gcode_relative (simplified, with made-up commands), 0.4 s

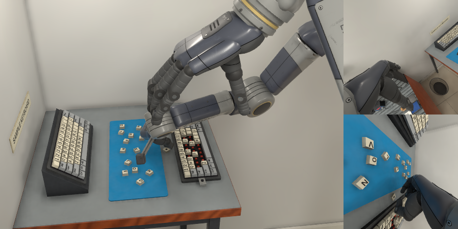R 513 -260 31, -48 -43 -77, 73 -67 -8, 7, tips 17 31 107, 18 63 108, 6 44 74, -10 40 66, -22 39 60. L 454 274 474, 0 0 -100, -100 0 0, 96, tips 15 12 123, 21 -106 124, 4 -106 125, -13 -107 122, -28 -104 102. Base. Camera 498 743 750, -1 -85 -52, -100 1 0

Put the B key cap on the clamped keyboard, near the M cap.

T1 G91 G1 X-7.9 Y-4.7 Z-10.3 A-5.0 B0.5 C-11.0 S11.8
